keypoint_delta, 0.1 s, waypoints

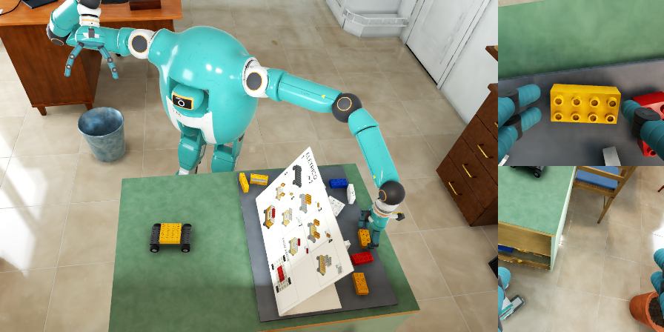R -465 771 1050, 4 77 -64, -90 -25 -35, 126, tips 0 -75 146, 12 74 147, -12 74 147. L 480 1071 653, 0 100 -1, -3 -1 -100, 73, tips 0 45 145, 12 -45 147, -12 -45 146. Base. Camera 1964, 6 75 66, 100 -8 0

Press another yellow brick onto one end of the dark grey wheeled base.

R499500500501499501500499501 L500503500499499495499500504t500500500i500499500m500499500 B500500500
